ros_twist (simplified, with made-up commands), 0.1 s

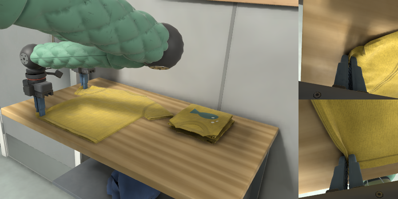R 553 192 834, 0 -4 -100, 0 -100 4, 5. L 859 285 835, 0 -4 -100, 0 -100 4, 3. Base. Camera -13 -658 1283, 78 51 -37, 56 -82 5

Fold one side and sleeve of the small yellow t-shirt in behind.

right_twist: {linear: {x: -0.003, y: -0.005, z: 0.026}, angular: {x: 0.00, y: 0.00, z: 0.00}}
right_gripper: {position: 0.006}
left_twist: {linear: {x: 0.000, y: -0.010, z: 0.067}, angular: {x: 0.00, y: 0.00, z: 0.00}}
left_gripper: {position: 0.005}
cmd_vel: {linear: {x: 0.000, y: 0.000}, angular: {z: 0.00}}
